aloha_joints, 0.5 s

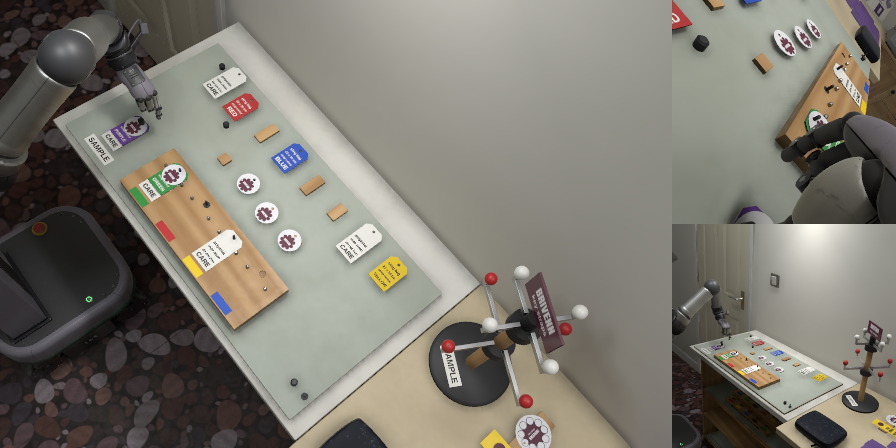R joints 135 9 38 107 116 81 -23, 435 -96 81, 1 0 -100, 0 -100 0, 42, tips 12 2 104, 12 76 105, 5 37 62, -8 34 55. Torso joints 706. Base. Camera 118 -943 1314, 35 26 -90, 76 -63 11
[2.354, 0.155, 0.668, 1.874, 2.023, 1.410, -0.395, 0.52, 0.012, 0.002, 0.104, 0.012, 0.076, 0.105, 0.005, 0.037, 0.062, -0.008, 0.034, 0.055, 0.706, 0.000, 0.000, 0.000]

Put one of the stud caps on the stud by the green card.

[2.357, 0.164, 0.662, 1.881, 2.018, 1.405, -0.397, 0.52, 0.012, 0.002, 0.104, 0.012, 0.076, 0.105, 0.005, 0.037, 0.062, -0.008, 0.034, 0.055, 0.706, 0.000, 0.062, 0.000]
